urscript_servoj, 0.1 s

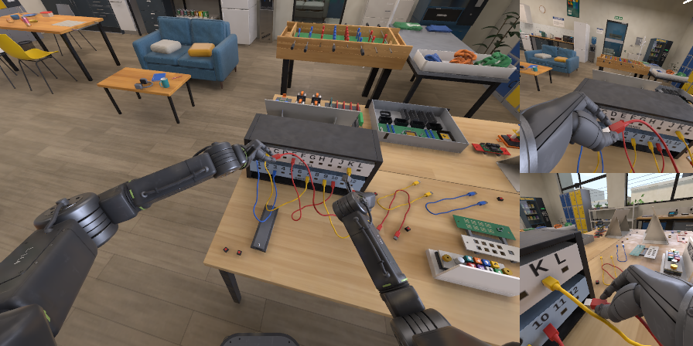R joints 10 20 -14 93 -28 -72 127, 566 -345 142, 70 -1 -71, -2 -100 -1, 3, tips 13 28 105, 14 49 106, 6 37 53, -8 36 47, -18 35 43. L joints 58 29 -71 98 29 -45 104, 592 -37 302, 13 -76 -64, -99 -17 0, 3, tips 14 -28 104, 13 -49 105, 5 -38 53, -9 -36 47, -18 -35 43. Torso joints 924. Base. Head 0 48. Camera 133 -1 742, 67 0 -75, 0 -100 0
servoj([0.1709, 0.3511, -0.2522, 1.6183, -0.4850, -1.2636, 2.2098]) # right
rq_move(246) # right
set_thumb([0.013, 0.028, 0.105]) # right
set_index([0.014, 0.049, 0.106]) # right
set_middle([0.006, 0.037, 0.053]) # right
set_ring([-0.008, 0.036, 0.047]) # right
set_little([-0.018, 0.035, 0.043]) # right
servoj([1.0176, 0.5086, -1.2470, 1.7101, 0.5045, -0.7775, 1.8170]) # left
rq_move(245) # left
set_thumb([0.014, -0.028, 0.104]) # left
set_index([0.013, -0.049, 0.105]) # left
set_middle([0.005, -0.038, 0.053]) # left
set_ring([-0.009, -0.036, 0.047]) # left
set_little([-0.018, -0.035, 0.043]) # left
set_torso([0.924])
set_base([0.000, 0.000, 0.0000])
set_head([-0.0006, 0.8394])

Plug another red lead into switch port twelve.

servoj([0.2772, 0.1690, -0.1829, 1.3787, -0.7233, -1.3368, 2.3696]) # right
rq_move(255) # right
set_thumb([0.014, 0.044, 0.100]) # right
set_index([0.016, 0.034, 0.100]) # right
set_ring([-0.009, 0.035, 0.048]) # right
servoj([1.0170, 0.5065, -1.2460, 1.7066, 0.5015, -0.7774, 1.8186]) # left
rq_move(253) # left
set_thumb([0.016, -0.042, 0.100]) # left
set_index([0.016, -0.034, 0.099]) # left
set_ring([-0.009, -0.035, 0.047]) # left
set_base([0.000, 0.000, -0.0001])
